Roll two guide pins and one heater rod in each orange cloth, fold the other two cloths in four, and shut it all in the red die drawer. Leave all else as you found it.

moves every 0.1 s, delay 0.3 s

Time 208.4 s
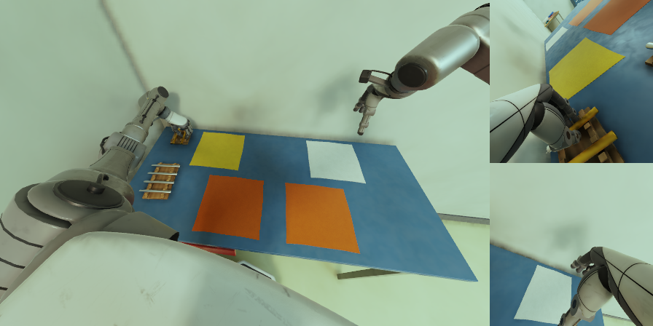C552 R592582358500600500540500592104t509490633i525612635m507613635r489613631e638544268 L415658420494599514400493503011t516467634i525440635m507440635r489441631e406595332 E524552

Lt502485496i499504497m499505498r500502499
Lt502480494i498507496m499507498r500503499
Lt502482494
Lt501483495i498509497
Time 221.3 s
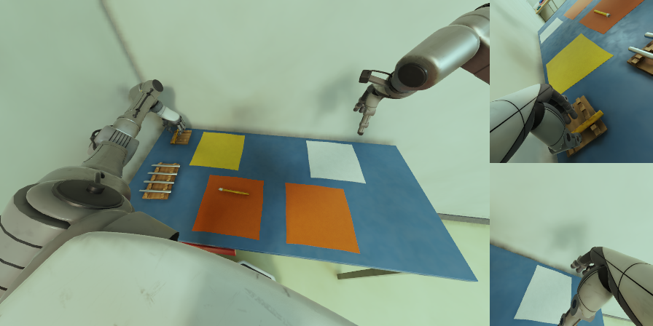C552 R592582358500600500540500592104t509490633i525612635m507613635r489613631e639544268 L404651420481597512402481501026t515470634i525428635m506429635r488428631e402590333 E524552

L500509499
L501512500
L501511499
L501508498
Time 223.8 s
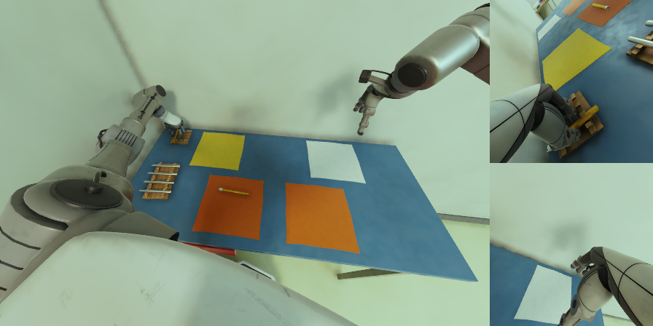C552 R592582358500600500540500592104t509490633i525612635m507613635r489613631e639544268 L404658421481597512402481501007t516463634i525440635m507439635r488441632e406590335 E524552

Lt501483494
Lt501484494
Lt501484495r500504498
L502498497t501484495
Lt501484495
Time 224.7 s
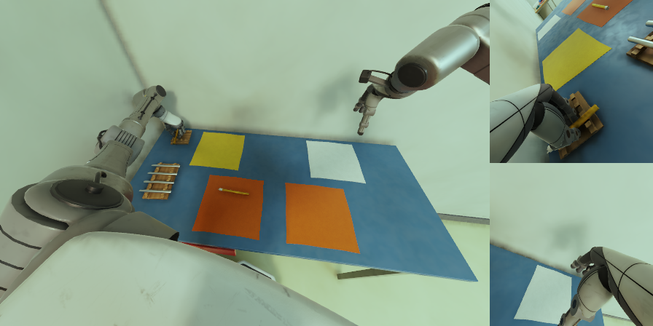C552 R592582358500600500540500592104t509490633i525612635m507613635r489613631e639544268 L404658421481597512402481501007t516463634i525440635m507440635r488442631e405591334 E524552

L501493498t501484495
L501488498t501484495
L501484497t501484495m499505498
L502482496t501484495
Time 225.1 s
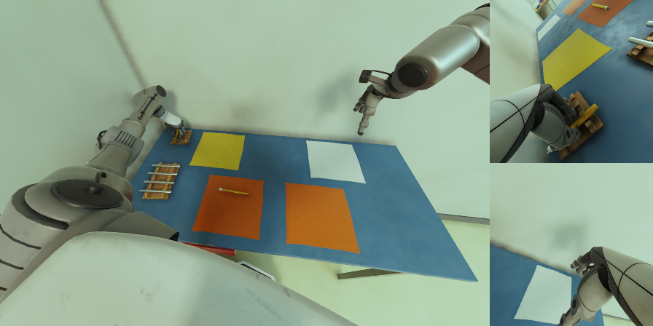C552 R592582358500600500540500592104t509490633i525612635m507613635r489613631e639544268 L404658421481597512402481501007t516462634i525439635m507440635r489442631e405591334 E524552

L504480493501498499500t501484495
L508478488501495499500t501484495
L515475476501492499500t501484495
L524473466501491498500t501485495m500506497
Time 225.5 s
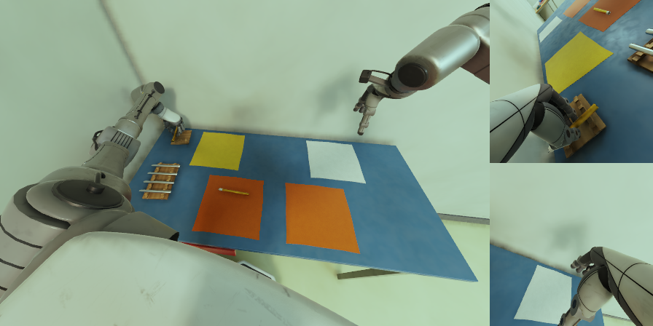C552 R592582358500600500540500592104t509490633i525612635m507613635r489613631e639544268 L404652420481597512402481501007t516462634i525439635m506439635r489442631e402591332 E524552

L529478462501490497500t500485495
L531485463501489497500t500485495
L532493466500489498500t500484494
L533498469500490498500t500484494
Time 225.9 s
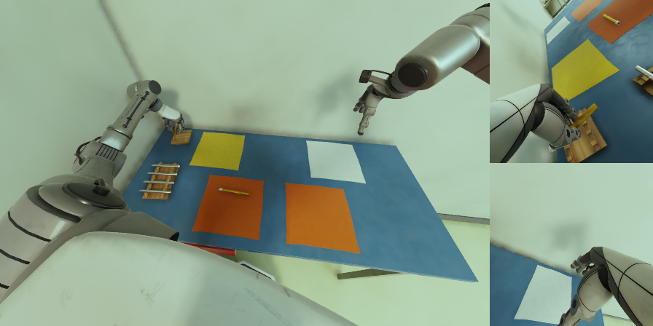C552 R592582358500600500540500592104t509490633i525612635m507613635r489613631e639544267 L411642411481597512402482491007t516462634i525439635m506439635r489442631e392597320 E524552

L534500471500489498500t500485495e504522480
L534499471501489499500t500485495e507522482
L536499471501489499500t500485495e509521484
L538498471501490498500t500485495e511520487
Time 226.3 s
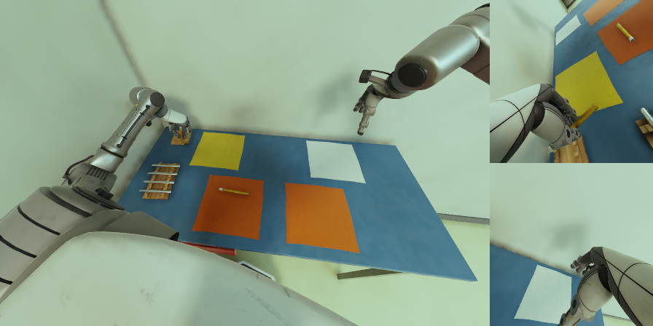C552 R592582358500600500540500592104t509490633i525612635m507613635r489613631e639544268 L424639398482598511404485476007t516462634i525439635m506439635r489442631e387605308 E524552

L538498471500490498500t500485495e514520489
L539499472500489499500t500485495e517520491
L540499473501489499500t500485495e520520492
L541499473501490499500t500485495e523520494
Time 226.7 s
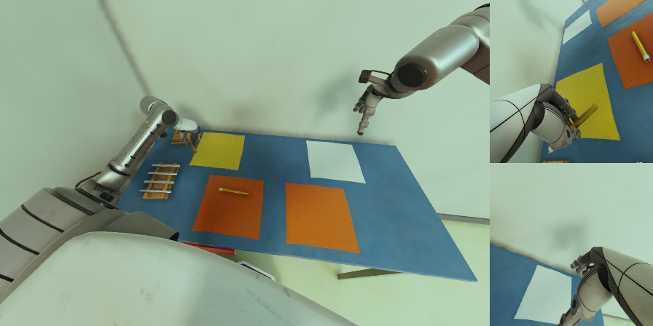C552 R592582358500600500540500592104t509490633i525612635m507613635r489613631e638544268 L440639386482598509409487460007t516462634i525439635m506439635r489442631e390614299 E524552

L541499473500490498500t500485495e526520496
L542499474501489498500t500485495e529520498
L542499475501489499500t500485495e531519499
L540498476501490499500t500485495e533517500
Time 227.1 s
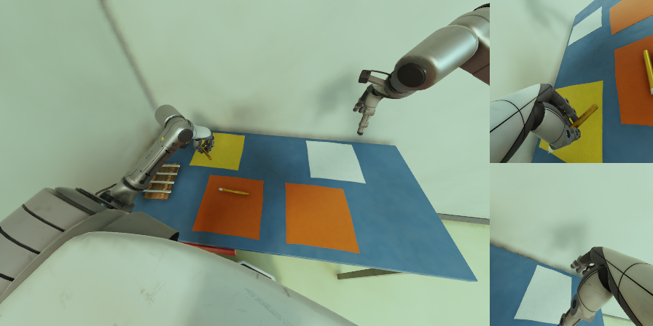C552 R592582358500600500540500592104t509490633i525612635m507613635r489613631e638544268 L457639374483598507417489446007t516462634i525439635m506439635r489442631e397623295 E524552

L526498484500494499500t500485495
L510499493t500485495
Lt500485495
L498499499500500500500t499485495
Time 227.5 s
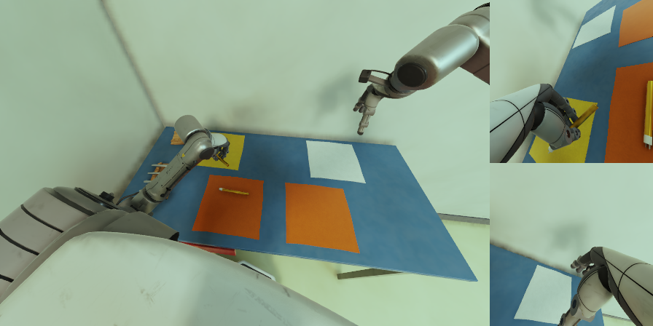C552 R592582358500600500540500592104t509490633i525612635m507613635r489613631e638544268 L474638364484598506426492433007t516462634i525439635m506439635r489442631e410631293 E524552

L499499499t499485495
Lt499485495
Lt499485495
Lt499485495
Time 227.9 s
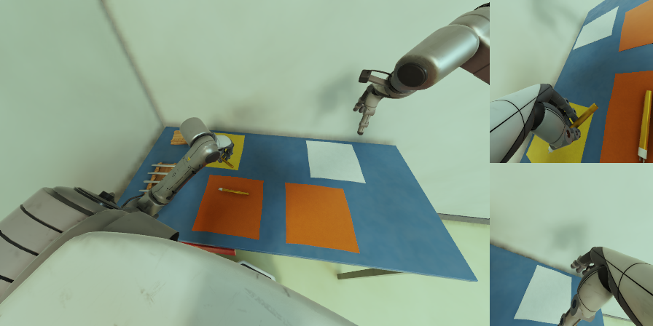C552 R592582358500600500540500592104t509490633i525612635m507613635r489613631e638544268 L477638362484599505427492432007t516462634i525439635m506439635r489442631e412632293 E524552

L499499500t499485495
L498500500t499485495
Lt499485495
Lt499485495
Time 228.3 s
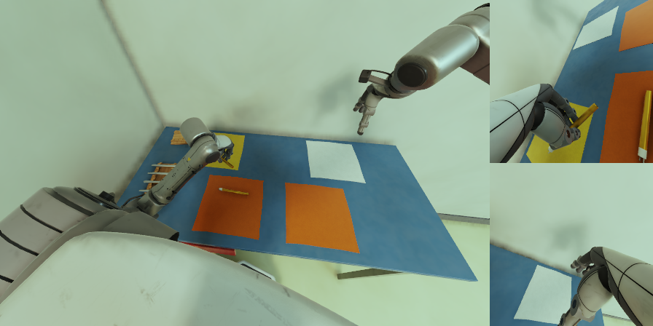C552 R592582358500600500540500592104t509490633i525612635m507613635r489613631e638544268 L477638362484599505427492432007t516462634i525439635m506439635r489442631e412632294 E524552

Lt499485495m500507496
Lt499485495
L508499495500498500500t499485496
L525499486501494499500t499485495
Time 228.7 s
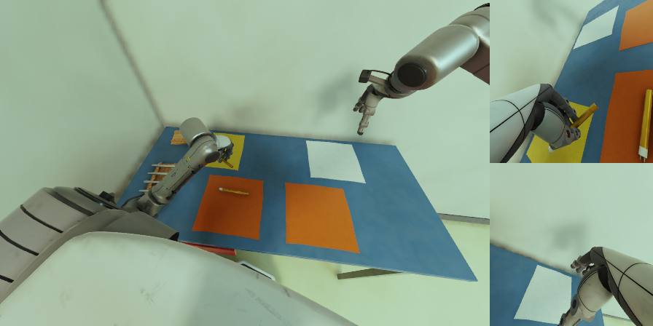C552 R592582358500600500540500592104t509490633i525612635m507613635r489613631e638544268 L476639363484599505427492432007t516462634i525439635m506439635r489442631e412632293 E524552

L539498479501491499500t499485495i499507498m499506497
L544498477501489499500t499485495
L544499478501489499500t499485495
L543499479501489499500t499485495r500501500
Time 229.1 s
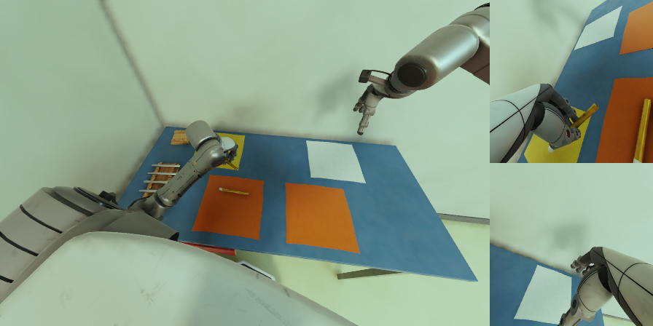C552 R592581358500600500540500592104t509490633i525612635m507613635r489613631e638544268 L486639358484599505433493426007t516463634i525439635m507440634r489442631e420635293 E524552

L542499479501490499500t499485495
L542499480501491499500t499485495
L543500481500491500500t499485495e539501503
L546500481501492500500t499485495e530494517
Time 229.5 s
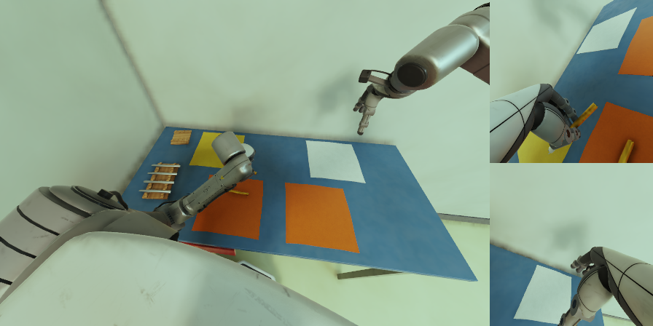C552 R592582358500600500540500592104t509490633i525612635m507613635r489613631e638544268 L502639350485599504444495417007t516462634i525439635m506440634r489442631e433639293 E524552

L548501481501492499500t499485495e528491521
L548503482501492499500t498485495e537494511
L548504482501493499500t498485495e545496499
L549504482501493499500t498485495e546496493
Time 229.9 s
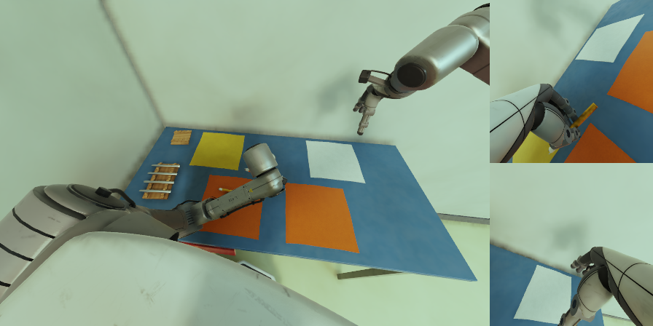C552 R592582358500600500540500592104t509490633i525612635m507613635r489613631e638544269 L521639342485599503455496411007t516462634i525439635m506440634r489442631e449640295 E524552

L547504483501492499500t498485495e545494492
L545505484501492499500t498485495r500502499e540490498
L543506486501493499500t498485495e534485509
L539506488501493499500t498485495e529482516
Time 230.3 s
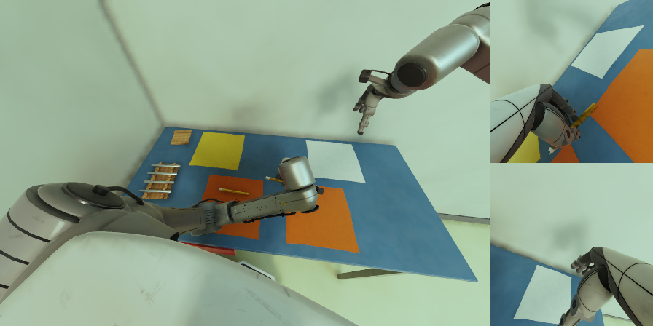C552 R592582358500600500540500592104t509490633i525612635m507613635r489613631e638544268 L542641335485599503466497406007t516462634i525439635m506440634r489442631e467637296 E524552

L534507489501493499500t498485495r500501500e527482516
L530507490501493499500t498485495e524482515
L526507491501495499500t498485495e520483514
L522509492t498485495e516485512
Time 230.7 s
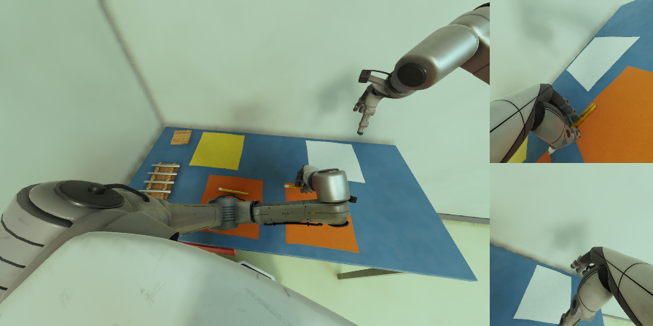C552 R592582358500600500540500592104t509490633i525612635m507613635r489613631e637544268 L561644329485599502478499403007t516462634i525439635m506440634r489443631e482632298 E524552

L519511494t498485495e513487510
L517512495t498485495e512488508
L515514495t498485495e510489508
L513515495t498485495e509490509
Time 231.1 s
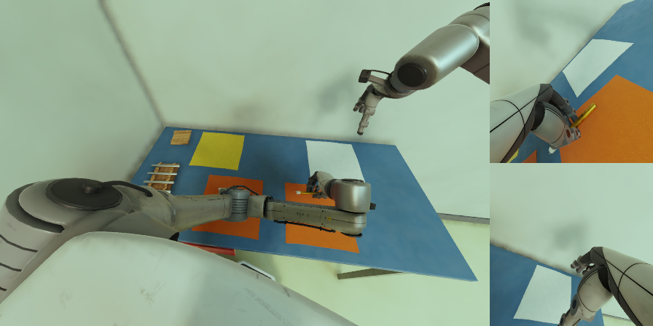C552 R592582358500600500540500592104t509490633i525612635m507613635r489613631e637544268 L572649326485599503484500401007t516462634i525439635m506440634r489443631e490625303 E524552

L508512497t498485495e506492507
L503505499t497485495e503495504
Lt497485495i499508497
L498499499t497485495
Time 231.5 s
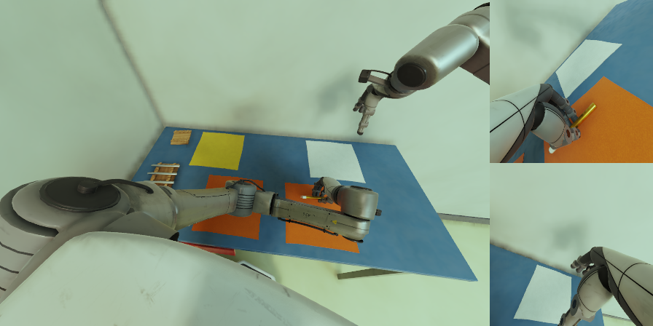C552 R592582358500600500540500592104t509490633i525612635m507613635r489613631e637544268 L579655324485599503483500401007t516462634i525439635m506440634r489443631e495620307 E524552

Lt497485495
Lt497485495r500502499
Lt497485495
Lt497485495
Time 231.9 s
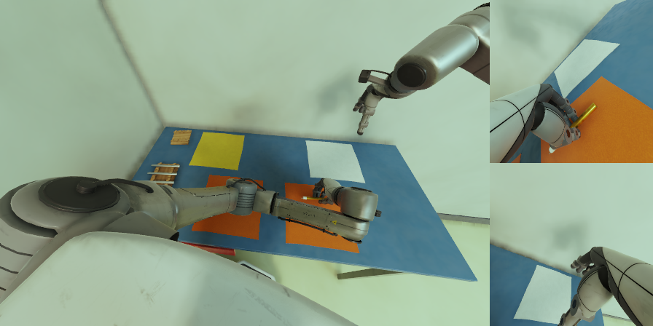C552 R592582358500600500540500592104t509490633i525612635m507613635r489613631e637544268 L579657324485599502483500401007t516462634i525439635m506440634r489443631e495619307 E524552

L498498500t497485495
Lt497485495r500501500
Lt497485495
Lt497485495
Lt497485495r500502499
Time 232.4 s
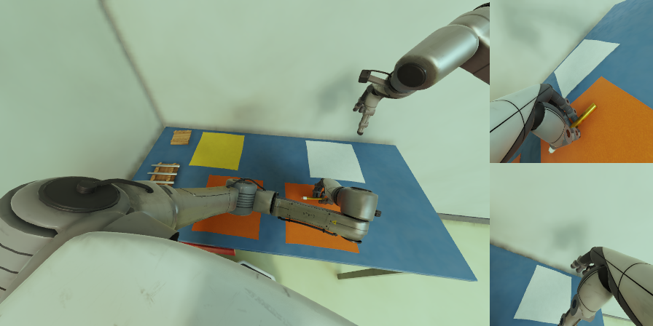C552 R592582358500600500540500592104t509490633i525612635m507613635r489613631e637544268 L579656324485599502483500401007t516462634i526439635m506440634r489443631e495619307 E524552

L498501499t497485495e501497503
L498503500t497485495e500496506
L497504501500501501500t497485495e500495508
L497504501t497485495e500495509
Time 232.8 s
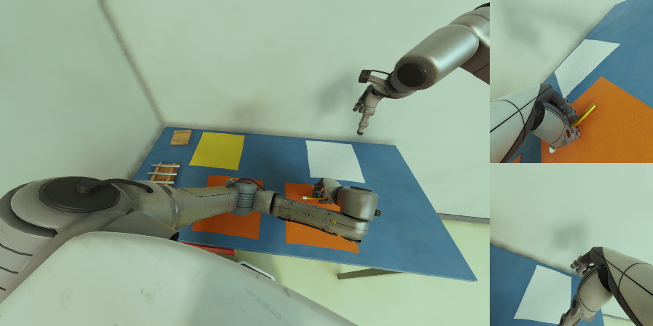C552 R592582358500600500540500592104t509490633i525612635m507613635r489613631e637544268 L579656324485599502483500401007t516462634i526439635m506440634r489443631e495619308 E524552

L497504500500501501500t497485495e500494508
L498503500500501500500t497485495e500495507
L498501500500501500500t497485495e500496505
Lt497485495
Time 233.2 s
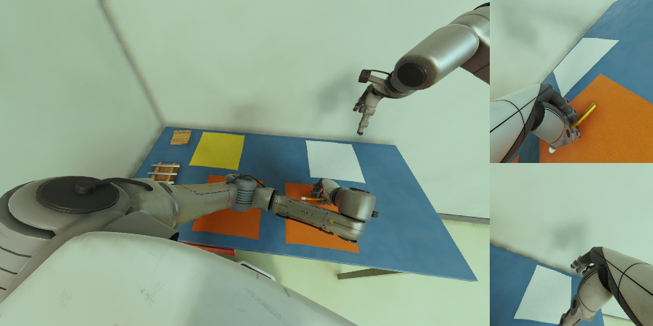C552 R592582358500600500540500592104t509490633i525612635m507613635r489613631e637544268 L578659324484599503482500402007t516462634i526439635m506440634r489443631e495618310 E524552

Lt497485495
Lt497485495
Lt497488496i498506498m500505498r500501500
Lt499496499i499502499m500502499
Lt500501500i501500500m500499500r500499500
Li501499500
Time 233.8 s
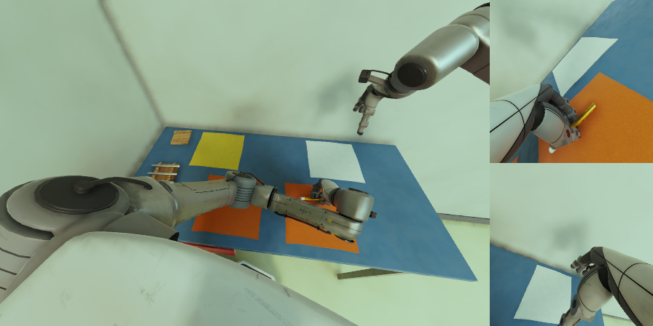C552 R592582358500600500540500592104t509490633i525612635m507613635r489613631e637544268 L578660325484599503481500402007t516462634i526439635m506440634r489443631e494617312 E524552

Lm500499500
Lt500500499i500498500m500499500r500498500
L499500499t500502500i500496500m500497500r500496500
Lt499506500i499492500m500492500r500489500
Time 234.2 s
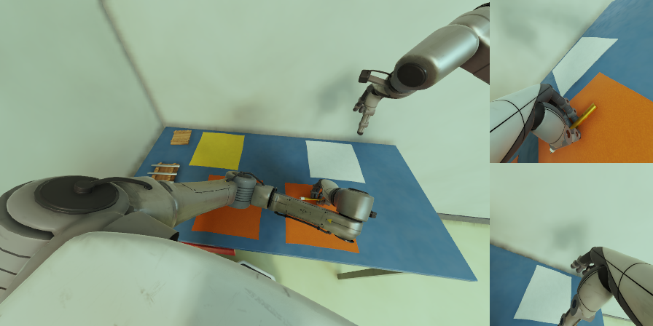C552 R592582358500600500540500592104t509490633i525612635m507613635r489613631e637544268 L578660325484599503481500402010t516465635i526439635m506439635r489442631e494617312 E524552

Li499493500r500488500
Lm500494501
Lt500501500
hold
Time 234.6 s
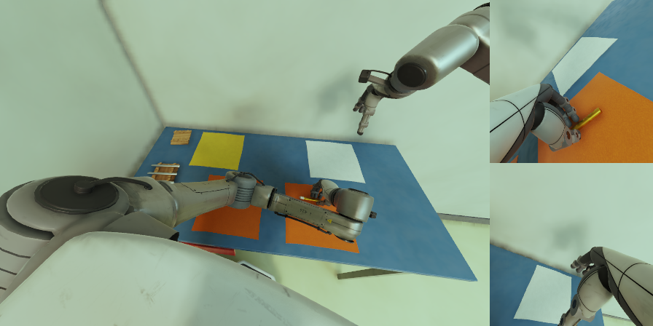C552 R592582358500600500540500592104t509490633i525612635m507613635r489613631e637544268 L578660324484599503481500402015t516466634i526434635m506435635r489438631e494617312 E524552

hold
Lm501500500
hold
hold
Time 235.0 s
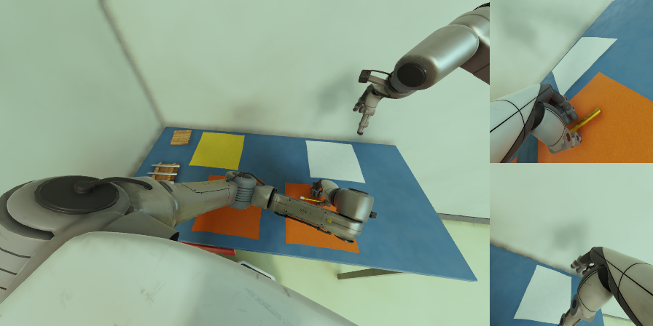C552 R592582358500600500540500592104t509490633i525612635m507613635r489613631e637544268 L578660324484599503481500402024t515470634i525430635m506430635r489429631e494617312 E524552

Le502493508
Le504481521
L499498500e506470529
Le509463531
L499498500500500500500e511460529
